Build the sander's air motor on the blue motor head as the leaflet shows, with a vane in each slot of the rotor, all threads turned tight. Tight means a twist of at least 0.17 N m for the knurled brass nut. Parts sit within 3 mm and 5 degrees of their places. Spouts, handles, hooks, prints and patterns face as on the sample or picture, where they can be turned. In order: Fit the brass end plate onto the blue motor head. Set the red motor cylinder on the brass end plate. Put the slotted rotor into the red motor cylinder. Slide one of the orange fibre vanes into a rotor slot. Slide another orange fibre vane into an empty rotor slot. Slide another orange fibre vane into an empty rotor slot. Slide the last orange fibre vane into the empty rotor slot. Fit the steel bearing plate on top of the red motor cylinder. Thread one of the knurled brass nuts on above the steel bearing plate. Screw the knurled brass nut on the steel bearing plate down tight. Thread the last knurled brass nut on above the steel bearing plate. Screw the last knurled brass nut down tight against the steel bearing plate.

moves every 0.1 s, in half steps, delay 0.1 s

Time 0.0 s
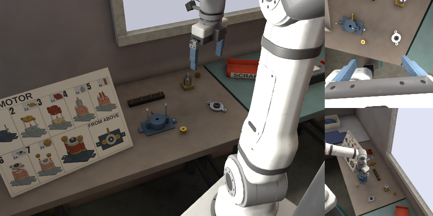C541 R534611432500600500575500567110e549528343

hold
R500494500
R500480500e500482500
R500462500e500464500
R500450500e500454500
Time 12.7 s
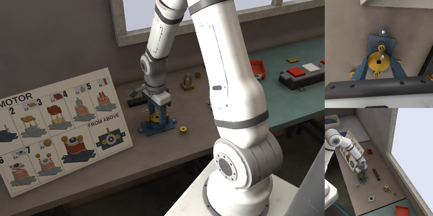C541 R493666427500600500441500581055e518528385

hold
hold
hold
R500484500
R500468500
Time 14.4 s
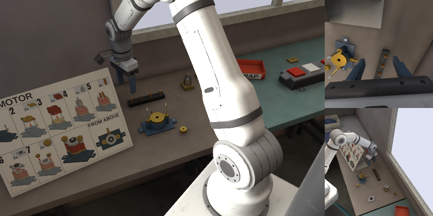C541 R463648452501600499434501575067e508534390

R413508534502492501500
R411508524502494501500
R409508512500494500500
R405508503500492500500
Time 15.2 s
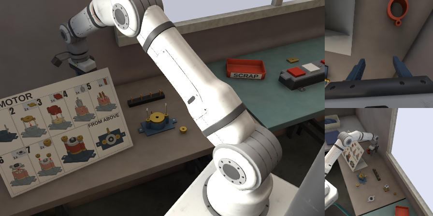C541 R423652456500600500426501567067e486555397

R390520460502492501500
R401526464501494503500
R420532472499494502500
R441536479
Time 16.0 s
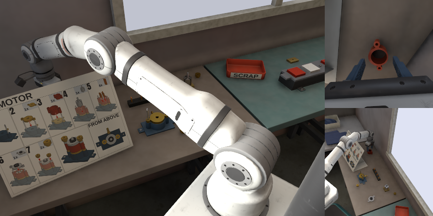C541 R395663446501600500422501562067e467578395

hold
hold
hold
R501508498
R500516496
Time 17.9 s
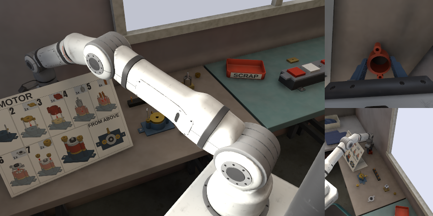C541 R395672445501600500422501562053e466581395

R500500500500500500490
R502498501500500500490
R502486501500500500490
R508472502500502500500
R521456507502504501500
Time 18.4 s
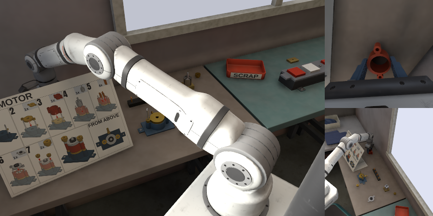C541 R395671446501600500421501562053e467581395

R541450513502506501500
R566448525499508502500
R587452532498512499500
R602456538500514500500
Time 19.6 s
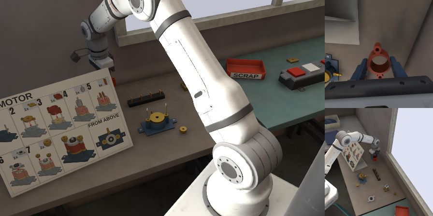C541 R445650458500600500440500580053e497545396

R587474466500514500500
R589472451500514500500
R589472437498516499500
R591472426498516499500
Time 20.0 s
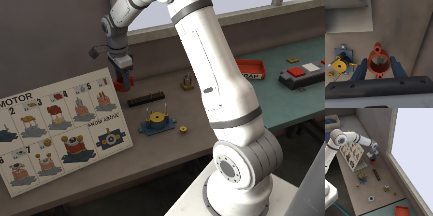C541 R464645452499600500448499585053e509533389

R591474422499516497500
R586482422501516498500
R579492427498514499500
R561506442498510499500
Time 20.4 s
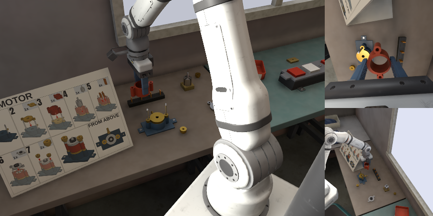C541 R482640436500600500458500591053e521522375

R545516459498508499500
R527524476
R513524489500502500500
R505516496
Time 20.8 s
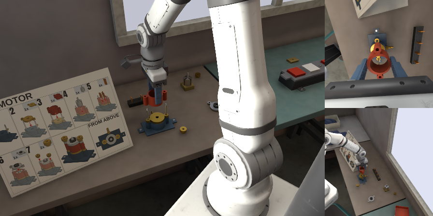C541 R492643427500600500464500593053e526519370

hold
hold
hold
R499504502
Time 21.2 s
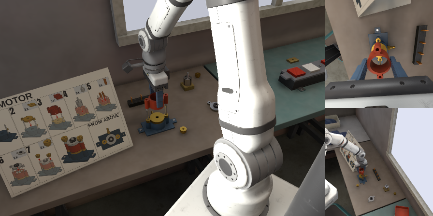C541 R493645426500600500464500593053e526520371

R500510500
R500516500
R500520500
R500530500
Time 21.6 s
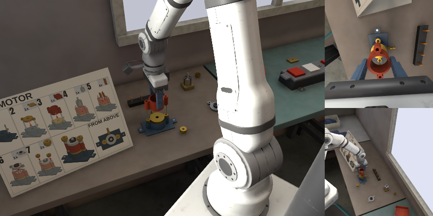C541 R493647427500600500464500593053e525520372

R500538500
R500542500
R500538500
R500530500
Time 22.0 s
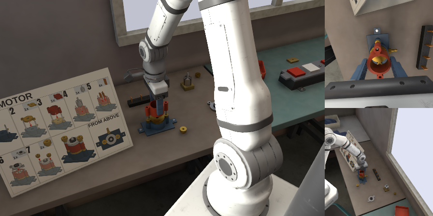C541 R493655427500600500464500593053e522523377

R501520498
hold
hold
hold
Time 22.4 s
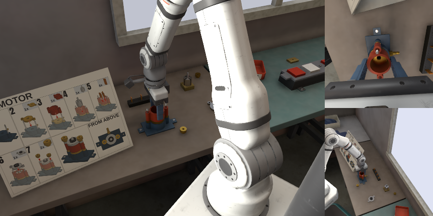C541 R493660427500600500464500593053e520525380

R500500500500500500513
hold
hold
hold
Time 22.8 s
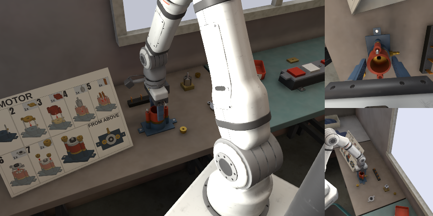C541 R493660427500600500464500593065e520525380

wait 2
R500486500
R500472500
R503458504500502500500
R506456510500504500500
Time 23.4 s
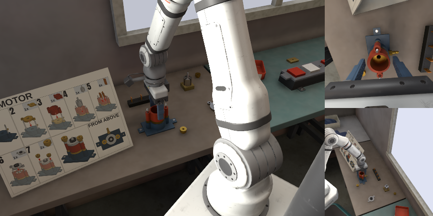C541 R493657427500600500464500593066e521524379

R513458526500514500500
R521464541500524500500
R533470561500536500500
R544476579500546500500
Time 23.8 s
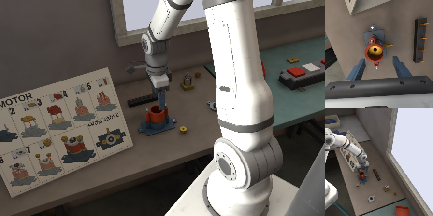C541 R495649431500600500473500596066e525522376

R552482592500554500500
R556486601500558500500
R556490606501560498500
R558494607501562498500
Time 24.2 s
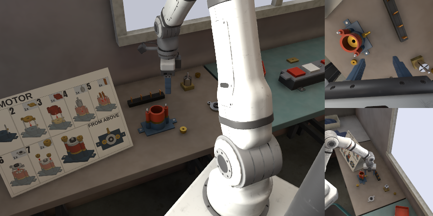C541 R505645449500600500509501600066e529524384

R559500605500562500500
R557504604500560500500
R553510595501556498500
R545514584501550498500
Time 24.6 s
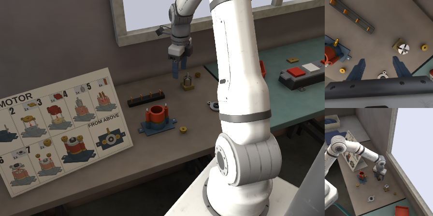C541 R517644471499600499551501586066e532532397

R537522566503538499500
R526528548502528501500
R514530528502516501500
R507526513501508498500
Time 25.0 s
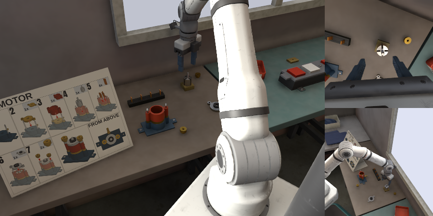C541 R525649486500600499573501568066e535540408

R503516504
hold
hold
hold
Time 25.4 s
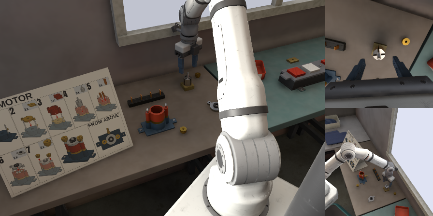C541 R525652487500600500576500565066e535543410

hold
R502508501500500500460
R502518501499500502460
R502530501499500502460
R500536500500500500466
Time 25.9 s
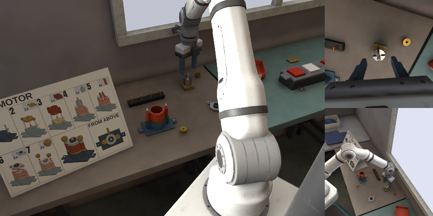C541 R526655488500600499576501565054e535543411

R498532499
R500520500
R500510500
hold
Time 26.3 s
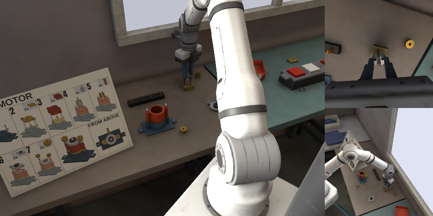C541 R525660488500600500576500565024e535546413

hold
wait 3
R501498498500500500476
hold
hold
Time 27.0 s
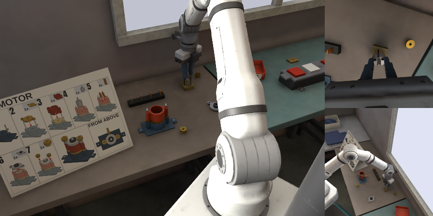C541 R525660487500600500576500565022e535546414

hold
hold
hold
R500494500
R500480500
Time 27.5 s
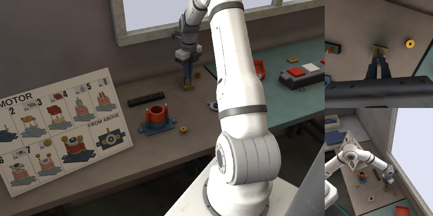C541 R525660487500600500576500565008e535546413

R498464499
R497454494
R491448484502502501500
R481448464500506500500
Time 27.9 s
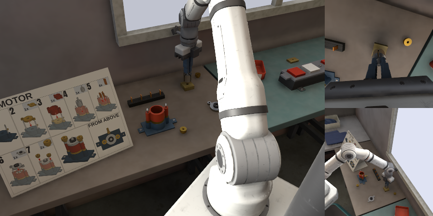C541 R525654487500600500576500565008e535543411

R469450444500510500500
R459452425500512500500
R452456410500514500500
R447458400500516500500
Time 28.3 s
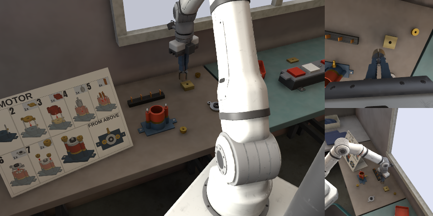C541 R518644474500600500580500560008e533534400

R443462396500518500500
R443466396499518502500
R442470393499516502500
R442474393498516499500
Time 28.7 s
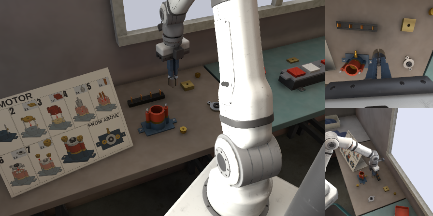C541 R507637453500600500587500549008e531524383

R444482399498516499500
R450490409499516502500
R461502426499514502500
R471512445500510500500
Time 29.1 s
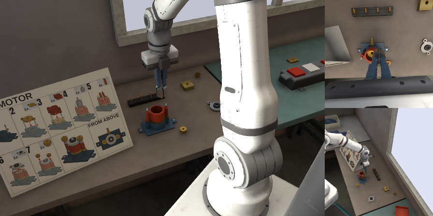C541 R496634433500600500592500539008e530518369

R482520467
R491526484
R497520494
hold
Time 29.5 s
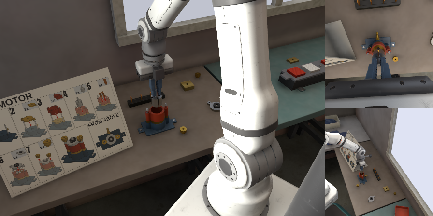C541 R493639427500600500593500536008e528518366

R500500500500502500500
hold
hold
R500504500
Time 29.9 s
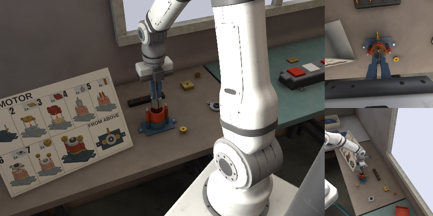C541 R493640427500600500593500536008e528518367

R501512498
R501518498
R500520500
R500520500
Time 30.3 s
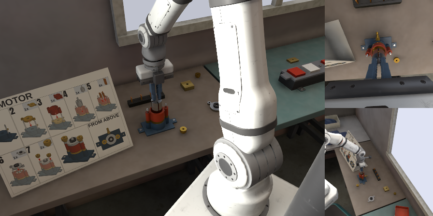C541 R493643427500600500593500536008e527519368

R500522500
R501524498
R500524500
R500524500
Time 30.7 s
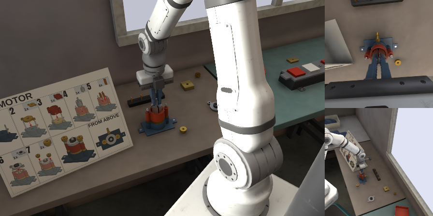C541 R493648427500600500593500536008e525520372

R500524500
R501522498
R500516500
hold
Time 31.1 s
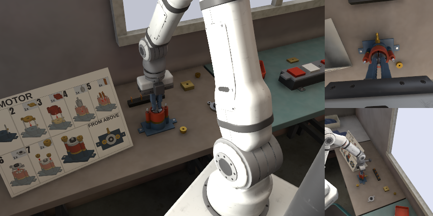C541 R493653427500600500593500536008e523522375

hold
R500502500499500502512
hold
R500502500500500500500
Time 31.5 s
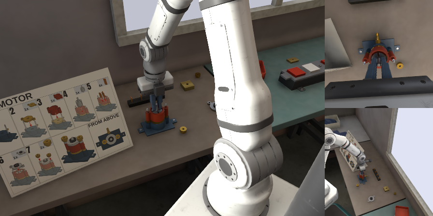C541 R493653427499600500593501536014e523522376

hold
hold
hold
R500488500
R500474500
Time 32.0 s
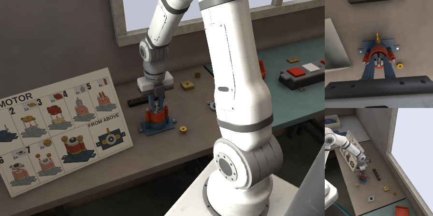C541 R493654427500600500593500536020e523522376

R500462500
R497462505
R488470514
R477484529
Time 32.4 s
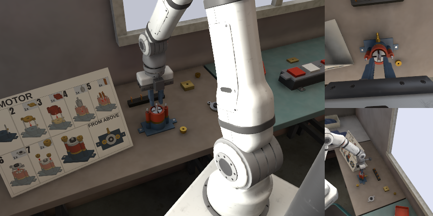C541 R493647427500600500593500536020e525520372

R462498548
R448512565
R436524579
R431534583
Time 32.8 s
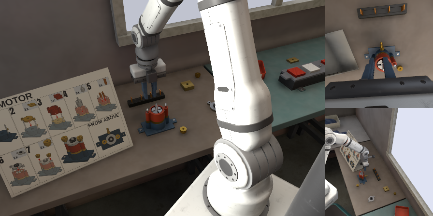C541 R485646436500600500593500536020e521524378

R433540584
R438544580
R447544567
R460544549
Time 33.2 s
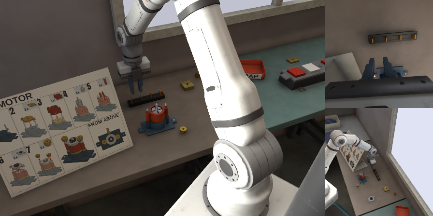C541 R472654453500600499593500536020e510535393

R477538529
R491530513
R498516504
hold
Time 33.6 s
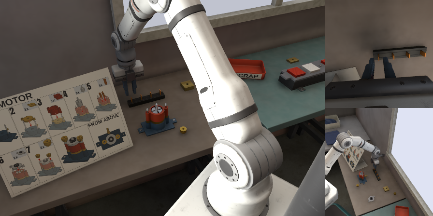C541 R466662460500600500593500536020e505543400

hold
R500508500500500500493
R499516502
R497520501500502500500
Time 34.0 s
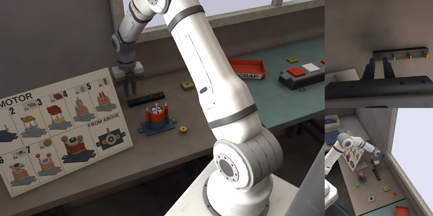C541 R466664460500600500593500536014e505544401

R498516499
hold
hold
hold
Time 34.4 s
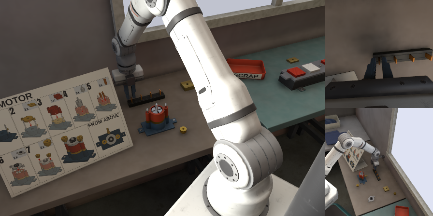C541 R466666460500600500594500535013e504546402

R500500500500500500497
R500500500500500500497
R500500500500500500497
R502500501500500500497
hold
